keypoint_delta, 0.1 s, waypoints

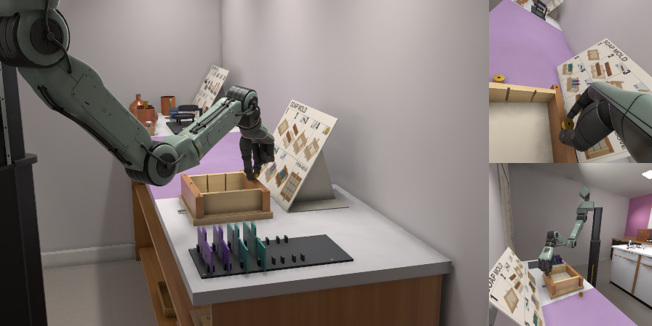R 22 457 1752, 0 100 0, 41 0 91, 15, tips 21 33 149, 20 79 151, 8 54 93, -14 48 82. Base. Camera 559, 0 24 97, 100 1 0

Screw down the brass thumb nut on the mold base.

R500500500498500495502500503t494499499i505501499m500500500r500500499 B500500501
